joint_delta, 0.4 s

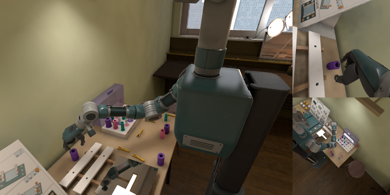R joints 39 11 -44 86 26 -70 -7, 605 53 85, 15 -15 -98, 67 74 -1, 30, tips 15 15 124, 15 78 125, 7 43 74, -10 40 66, -21 39 60. Torso joints 755. Base. Camera 66 455 687, 31 -81 -49, -94 -35 -1

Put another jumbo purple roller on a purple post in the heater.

R507477497459489524504499t500500500m500500500l501500500 B500500500
